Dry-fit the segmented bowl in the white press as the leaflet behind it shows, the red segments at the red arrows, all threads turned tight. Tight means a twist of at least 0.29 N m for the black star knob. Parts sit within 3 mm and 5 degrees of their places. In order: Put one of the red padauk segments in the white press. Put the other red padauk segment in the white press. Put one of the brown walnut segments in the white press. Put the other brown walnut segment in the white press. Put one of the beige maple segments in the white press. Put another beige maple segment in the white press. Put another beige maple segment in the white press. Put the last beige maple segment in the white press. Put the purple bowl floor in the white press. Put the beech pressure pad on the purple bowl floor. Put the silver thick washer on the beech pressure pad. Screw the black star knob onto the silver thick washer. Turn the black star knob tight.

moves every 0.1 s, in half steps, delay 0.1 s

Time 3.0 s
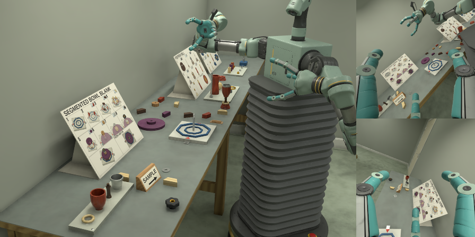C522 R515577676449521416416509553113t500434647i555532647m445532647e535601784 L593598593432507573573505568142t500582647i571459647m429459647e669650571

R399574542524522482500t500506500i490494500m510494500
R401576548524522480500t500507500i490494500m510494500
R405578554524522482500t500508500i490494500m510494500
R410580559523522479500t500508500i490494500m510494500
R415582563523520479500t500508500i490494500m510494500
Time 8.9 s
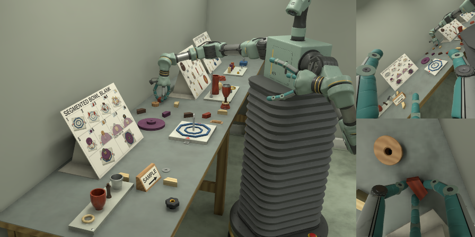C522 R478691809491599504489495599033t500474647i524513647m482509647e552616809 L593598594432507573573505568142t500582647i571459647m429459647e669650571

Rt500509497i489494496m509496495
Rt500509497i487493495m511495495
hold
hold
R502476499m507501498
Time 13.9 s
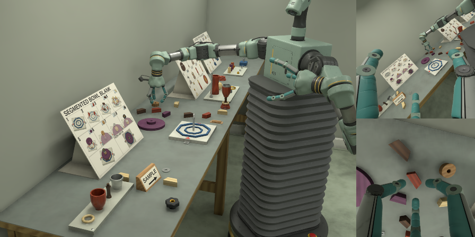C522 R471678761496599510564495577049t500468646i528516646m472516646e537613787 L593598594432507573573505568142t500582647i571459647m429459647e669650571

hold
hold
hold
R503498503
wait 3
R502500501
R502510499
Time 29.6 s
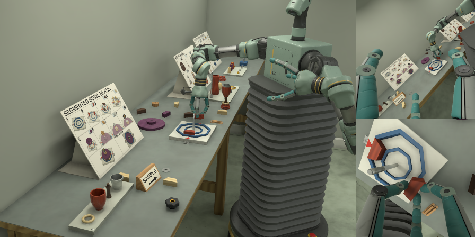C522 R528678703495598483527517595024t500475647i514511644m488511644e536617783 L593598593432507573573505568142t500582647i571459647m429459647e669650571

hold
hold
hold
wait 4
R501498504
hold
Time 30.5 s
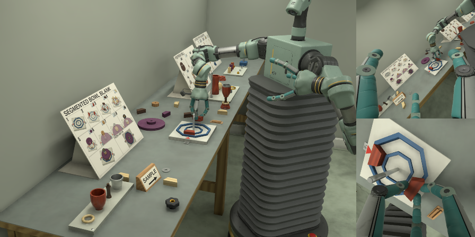C522 R527679702494598483530518594023t500475647i514511644m488511644e536617782 L593598593432507573573505568142t500582647i571459647m429459647e669650572

hold
hold
R500508500500502500500
R501518498499506502500
R499524496
R499522496
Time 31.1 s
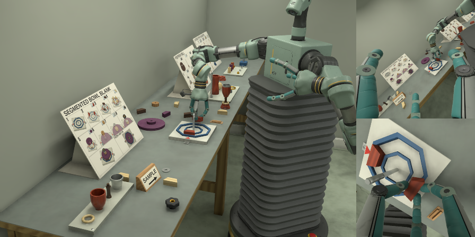C522 R527681702493598483531518593023t500475647i514511644m488511644e536619782 L593598593432507573573505568142t500582647i571459647m429459647e669650572

R499518496
R500516500
R501512502
R503510505
R503508505
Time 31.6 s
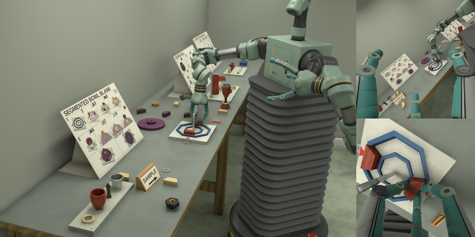C522 R527685701492598483532519593023t500475647i514511644m488511644e536621781 L593598593432507573573505568142t500582647i571459647m429459647e670650572

R501508502t500507497i498496498m502495498
R501504502t500502499i499499499m501498499
Rt500499500i501500500m499500500
R501498502t500498500i502501501m498501501
Rt500497500i503502501m496502501
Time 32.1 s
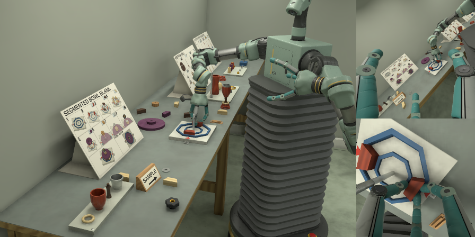C522 R527686701492598483532519593025t500473647i514511644m488511643e537622781 L593598593432507573573505568142t500582647i571459647m429459647e669650572

Rt500497500i505502501m495503501
Rt500496500i510504502m488505502
Rt500499500i512504503m485505503
Ri513504503m484505503
R503490505i511503503m486504503
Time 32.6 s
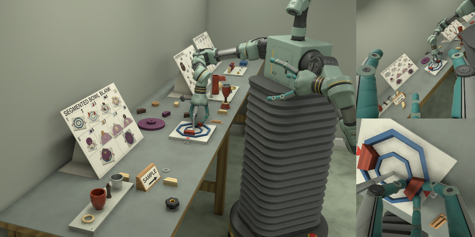C522 R527686701492598483532519593040t500469647i522514645m479514645e537621781 L593598593432507573573505568142t500582647i571459647m429459647e669650572

R504472507i510503502m488503503
R501456517m491502502
R496442530500502500500i498499499m501499500
R487444552500510500500i495498499m506498499
R478452577501524498500i494498499m507498499
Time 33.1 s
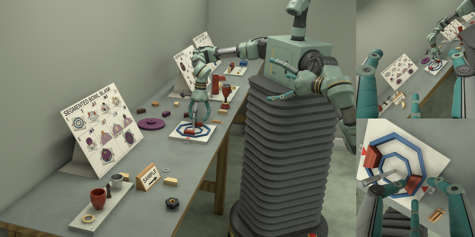C522 R526679704492598483532518593053t500469647i531517647m467517647e537616786 L593598593432507573573505568142t500582647i571459647m429459647e669650572

R470460596501540498500
R467468607502554499500m503499500
R466474611502564499500
R466478611502570499500m501500500
R465480613501572498500
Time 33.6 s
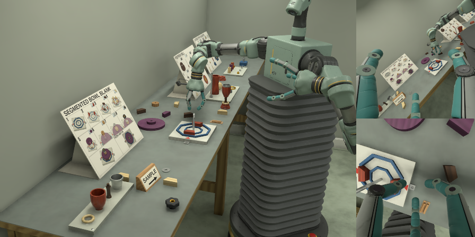C522 R520672725488599487562517577045t500469647i527515646m473515647e546611802 L593598594432507573573505568142t500582647i571459647m429459647e669650572

R464482612501574498500
R464482612501574498500
R464484612502574499500
R467484607502570499500
R469486599501564498500
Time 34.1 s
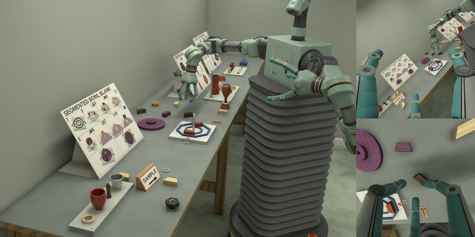C522 R512668749485599495593516534045t500469647i526515646m474515647e556609814 L593598594432507573573505568142t500582647i571459647m429459647e669650572

R474486584501552498500
R478488569501538498500
R486490548501522498500
R492494527500512500500
hold
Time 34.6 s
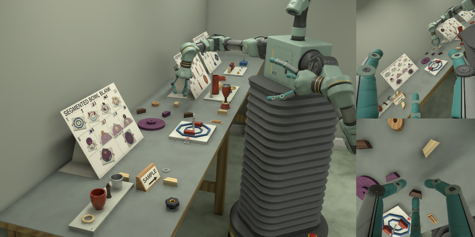C522 R507666765486599500599514503045t500469647i526515646m474515647e560607819 L593598594432507573573505568142t500582647i571459647m429459647e669650572

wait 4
R502498499
hold
hold
hold
B501501501
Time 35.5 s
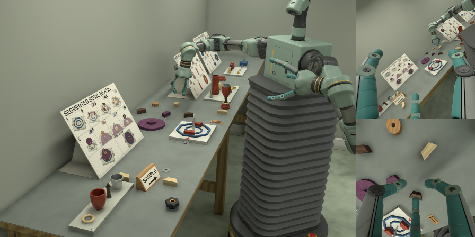C522 R507666765486599500599514502045t500469647i526515646m474515647e560607819 L593598594432507573573505568142t500582647i571459647m429459647e669650572

B506506511
B516517528
R500496494 B527529546
B534537557
B536539562
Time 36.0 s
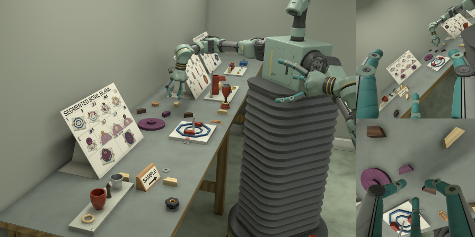C522 R493666729486599498598514516045t500469647i526515646m474515647e542607795 L602598572423507563563505577142t500582647i571459647m429459647e679650562

B534537558
B527529546
B515516527
hold
R501500517
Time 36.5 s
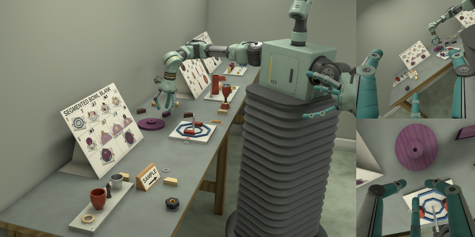C522 R486666698486599498595514527045t500469647i526515646m474515647e525607766 L612598554416507554554505584142t500582647i571459647m429459647e691650552

hold
hold
hold
hold
hold
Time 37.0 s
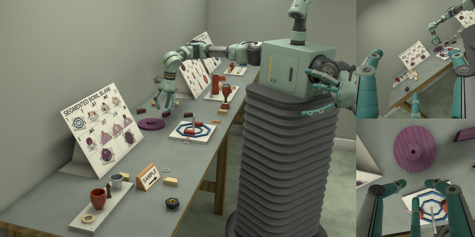C522 R486666699486599497595514526045t500469647i526515646m474515647e524607765 L611598555416507554554505584142t500582647i571459647m429459647e691650553

hold
hold
hold
hold
hold
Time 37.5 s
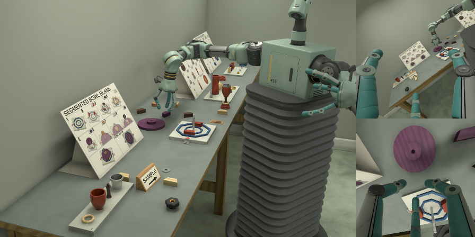C522 R486666700486599497595514526045t500469647i526515646m474515647e525607765 L612598556416507554555505584142t500582647i571459647m429459647e691650553

R490498520500508500500t500498500i502501500m498501500
R477500543500518500500
R458504575500536500500
R446506595501550498500
R437508611501566498500
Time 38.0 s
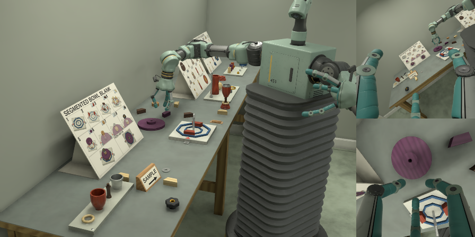C522 R480667710486599499599514510049t500467647i528516646m472516647e527606769 L612598555416507554555505584142t500582647i571459647m429459647e691650553

R433508618499574498500
R430508621499578498500
R428508621498578499500
R428510619500578500500
R429514617500576500500
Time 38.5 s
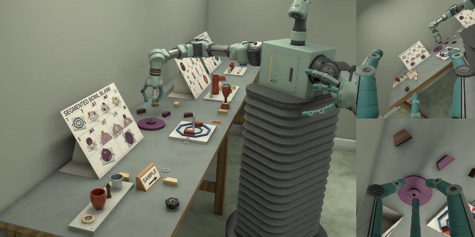C522 R463670738490599505586511451049t500467647i528516646m472516647e529606772 L612598556416507554554505584142t500582647i571459647m429459647e691650553

R432520612501574498500
R436526600500566500500
R448532579500552500500
R461532555500536500500
R477522529
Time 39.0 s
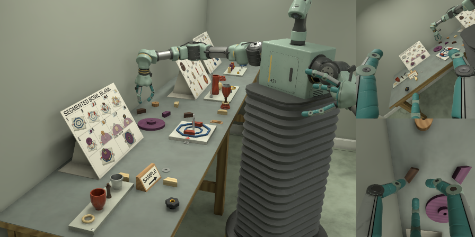C522 R452675755494600508561510421049t500467647i528516646m472516647e524610764 L611598556416507554554505584142t500582647i571459647m429459647e691650553

R490510512501508502500
hold
hold
hold
hold
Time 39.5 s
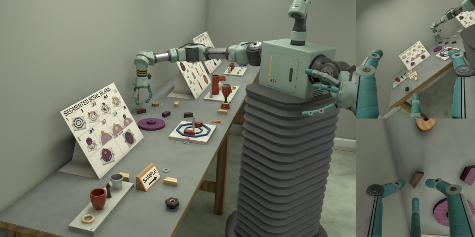C522 R450677756494599508558511419049t500467647i528516646m472516647e523611763 L612598556416507554555505584142t500582647i571459647m429459647e691650553

R502510501
R504524499
R504538499
R505542497
R502544499
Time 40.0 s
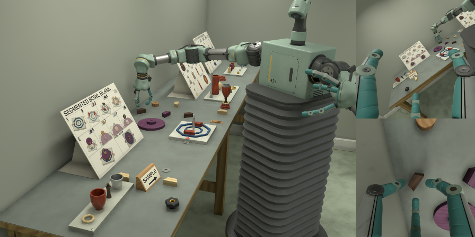C522 R451683756494599509558511419049t500467647i528516646m472516647e523613762 L611598556416507554555505584142t500582647i571459647m429459647e691650553

R502544499500498500500t500505500i497498500m504498500
R502538499t500506500i496498500m505497500
R502528501t500506500i496498500
R502516501t500506500i496498500m505497500
Rt500506500i496498500m505497500
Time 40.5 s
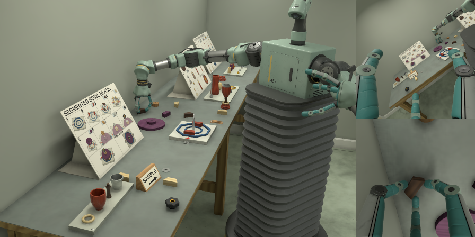C522 R451690756494599509559510420038t500474647i524514646m477514647e523617760 L611598556416507554555505584142t500582647i571459647m429459647e691650553

Rt500501500i496498500m501500500
Rt500500499i496497500
Ri496497500
Ri496497500
Rt500502499i499498499m502498499
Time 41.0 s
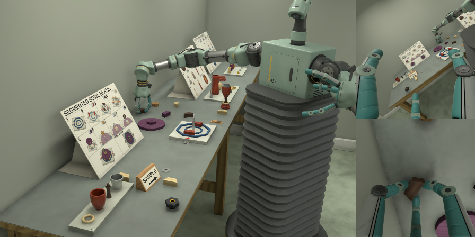C522 R451691756494599509559511420034t500474647i520512647m478514647e523617760 L611598556416507554555505584142t500582647i571459647m429459647e691650553

Rt500506498i495496497m506496497
Rt500510497i492494496m510493496
Rt500511496i490493495m510493496
Ri493493496m506494497
Ri494494496m505494497
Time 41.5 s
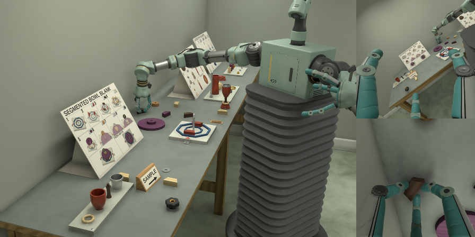C522 R451691756494599509559511420025t500475647i513511644m485512644e523617760 L611598556416507554555505584142t500582647i571459647m429459647e691650553

R504486499i496494498
R507466498i497494498
R513454491500498500500i496494497m503495498
R520454483500492500500
R528464477500478500500
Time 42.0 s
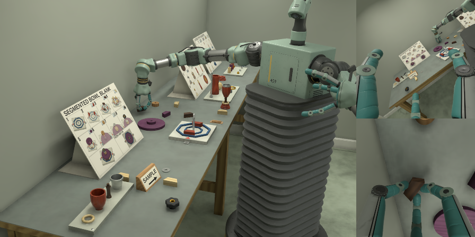C522 R452685755494599509560511421023t500475647i512511644m487511644e524614763 L611598556416507554555505584142t500582647i571459647m429459647e691650553

R534474468500462500500
R537478465500444500500
R539482459500432500500i498493498
R542482456500424500500
R542484454500422500500
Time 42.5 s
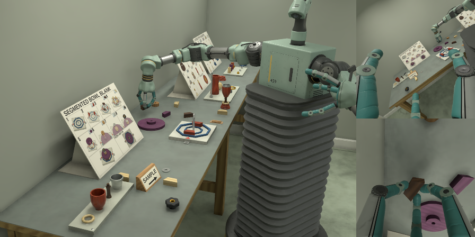C522 R460681746490599505589511455023t500475647i512511644m487511644e529610771 L611598556416507554555505584142t500582647i571459647m429459647e691650553

R542486454501422502500
R542488454499422502500
R542488454499422502500
R542488454500420500500
R542490454500420500500m501494499
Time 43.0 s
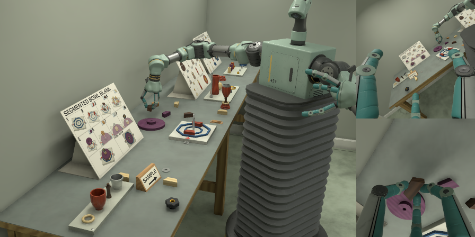C522 R468679737487599500599513505023t500475647i512511644m487511644e533608775 L612598556416507554555505584142t500582647i571459647m429459647e691650553

R542490454499420502500
R541492451498422501500
R540492453498422501500
R540492453498422501500
R540492453499422502500
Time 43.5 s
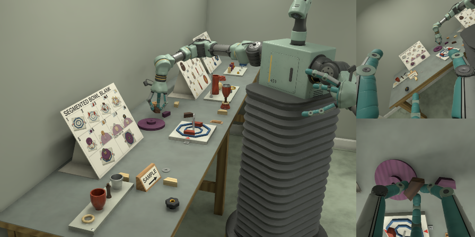C522 R476677727489599492580514559023t500475647i512511644m487511644e535607777 L612598556416507554555505584142t500582647i571459647m429459647e691650553

R540492453499422502500
R540492453498422499500
R540492453498420499500
R541492451498420499500
R540492453498420501500e485500485
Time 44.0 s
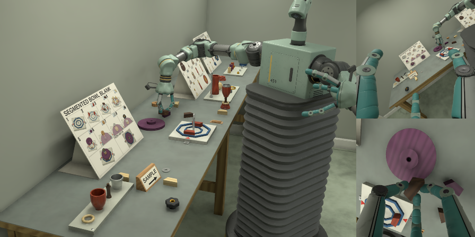C522 R484676716494599487534515593023t500475647i512511644m487511644e534607776 L612598556416507554555505584142t500582647i571459647m429459647e691650553

R540494453498422501500e484500483
R540494453498422499500e481498480
R541494451498422499500e478506475
R539496451498420499500
R541496451496420499500
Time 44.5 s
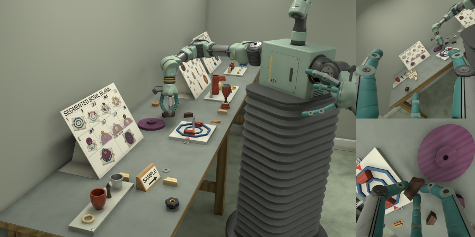C522 R493676706503599485478516596023t500475647i512511644m487511644e530607773 L612598556416507554554505584142t500582647i571459647m429459647e691650553

R539496453496420499500
R538498455498422499500
R535500458498422499500i499492498
R532502461498422499500
R528504467499424498500
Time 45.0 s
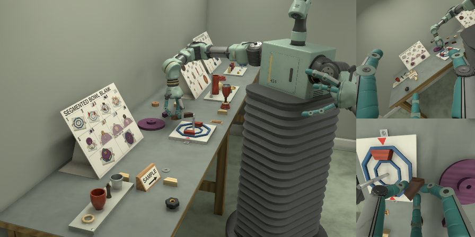C522 R501676696513598488425518564023t500475647i513511644m487511644e525609766 L612598555416507554554505584142t500582647i571459647m429459647e691650552

R525506470499428498500
R521510477501440498500i497494498m503495498
R515510484498456499500
R509510490500474500500
R505506497
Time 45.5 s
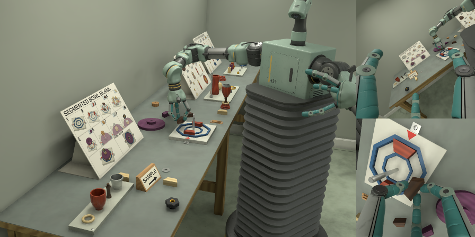C522 R505678692517598493408519534023t500475647i513511644m487511644e522610760 L612598555416507554555505584142t500582647i571459647m429459647e691650552

R502502501500496500500
hold
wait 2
R502508499502500501500
R506518495
R507524496502498501500
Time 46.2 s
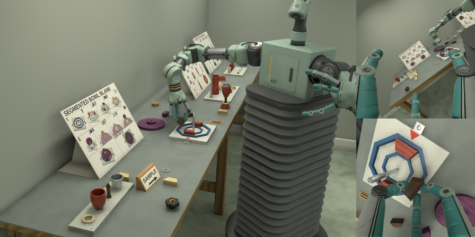C522 R505679691517598494407518532023t500475647i513511644m487511644e521611759 L612598555416507554555505584142t500582647i571459647m429459647e691650552

R507522496
R506518500
R504516501
R501512502
R499510502
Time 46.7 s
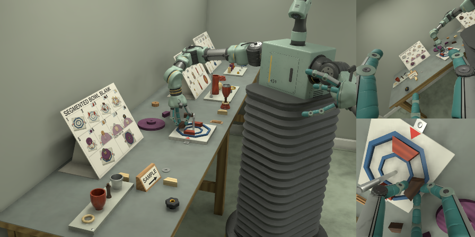C522 R506684691517598494407518531023t500475647i513511644m487511644e521613758 L612598555416507554555505584142t500582647i571459647m429459647e691650552

R499510502
R499510502t500507497i497496498m502496498
Rt500503499i499499499m501499499
R502498501t500499500i501500500m499500500
Rt500498500i502501500m498501500
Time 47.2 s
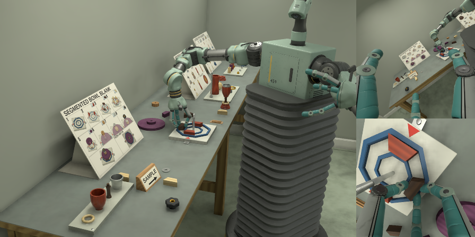C522 R505686691517598494407518531025t500474647i512512644m487512644e521614758 L612598555416507554555505584142t500582647i571459647m429459647e691650552

Rt500497500i504502501m497502501
Rt500496500i505502501m496502501
R501498502t500496500i509503502m491503502
Rt500499500i509502502m491502502
Ri510502502m491502502
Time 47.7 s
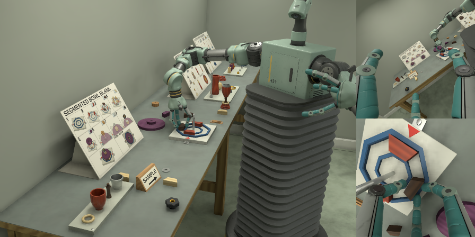C522 R505686691517598494407518531036t500469647i519514645m481514645e521614758 L612598555416507554555505584142t500582647i571459647m429459647e691650552

Ri510502502m492501502e495490494
Ri509502502m493502502e492478491
Ri508502502m493502502e491474489
Re491472489
Rm494502501e489468487
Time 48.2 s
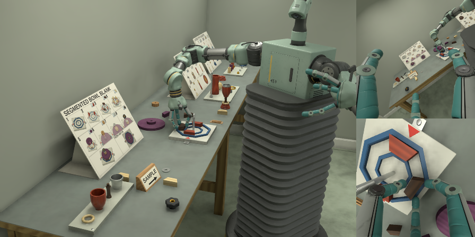C522 R505686691517598494407518531045t500469647i527515646m474515646e520609758 L612598555416507554554505584142t500582647i571459647m429459647e691650553

Ri504502501e489466487
Re489464487
Rm497501501e490466485
R499494502i503502501
R497476503i502502501m498501501e494470492
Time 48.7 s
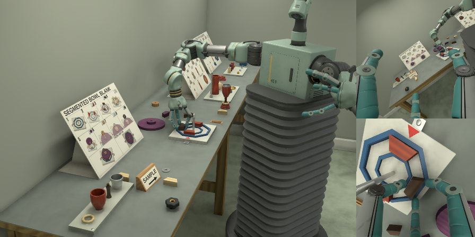C522 R505686691517598494407518531048t500469647i528515646m472515646e518602756 L612598555416507554555505584142t500582647i571459647m429459647e691650553

R489452503m500500501
R476426497501502504500i497499500m503499500
R464414494499504512500i496499499m503499499
R449412488497506526500
R442416485493510540500m502500499
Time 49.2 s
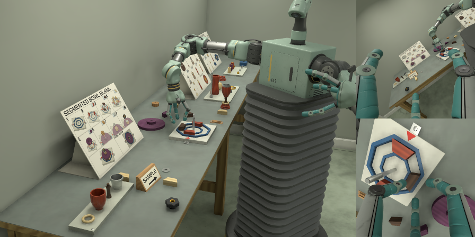C522 R499672690511599493406513533046t500469647i527516647m473515647e519595757 L612598555416507554554505584142t500582647i571459647m429459647e691650553

R434420483490512555500i499499500m501500500
R432422484488516565500
R430424484486516571500
R430426482483518572500
R430430482483516574500e507490510
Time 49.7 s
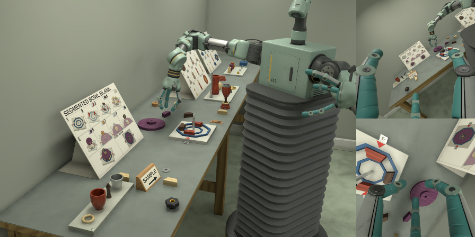C522 R485658686471595487412479542045t500469647i526515647m474515647e522592761 L612598555416507554555505584142t500582647i571459647m429459647e691650553

R436436484483514568500
R449450488486510554500
R463462489488508540500
R471472492491506531500e494486486
R477476491492506527500e493452479
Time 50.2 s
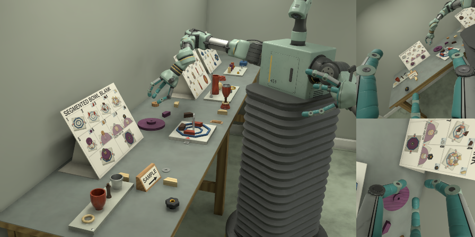C522 R472646683432572483433449554045t500469647i526515647m474515647e522591762 L612598555416507554555505584142t500582647i571459647m429459647e691650552

R482480489494502521500e493410459
R484480497496502515500e501386454
R483478501497502510500e503410461
R483478508498504506500e503448474
R488486505
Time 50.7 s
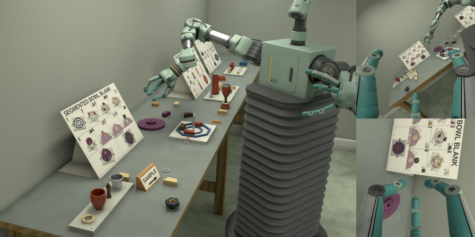C522 R468642681425563481439444556045t500469647i526515647m474515647e522574755 L612598555416507554554505584142t500582647i571459647m429459647e691650553

hold
hold
hold
hold
hold
hold
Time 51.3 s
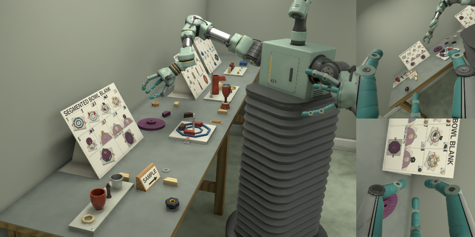C522 R466641682424563482440444557045t500469647i526515647m474515647e522573755 L612598555416507554555505584142t500582647i571459647m429459647e691650553

B501501497
B502504490
B504509479
B507514468
B510518458
B512522449
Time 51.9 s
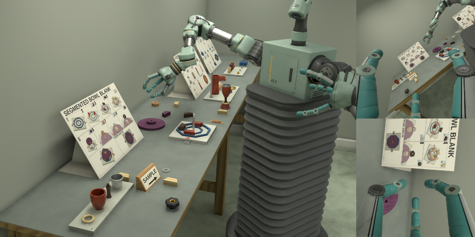C522 R468641689423563487444444561045t500469647i526515647m474515647e530573758 L604597554420507560560505580142t500582647i571459647m429459647e681650543

B514526440
B517529433
B518531427
B519533421
B520534417
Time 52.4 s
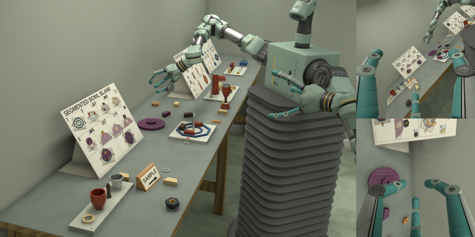C522 R476641711422563505460444572045t500469647i526515647m474515647e554573765 L578598547436507576577505564142t500582647i571459647m429459647e648650519

B521535415
B521535415
B521535416
B521535418
B520533422
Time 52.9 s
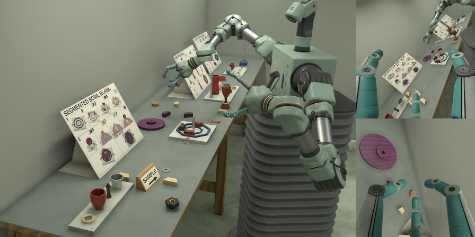C522 R494640736427563528483444581045t500469647i526515647m474515647e584573764 L543598550461507592592505538142t500582647i571459647m429459647e602650502

B518531427
B516528433
B514525440
B512521449
B510518458
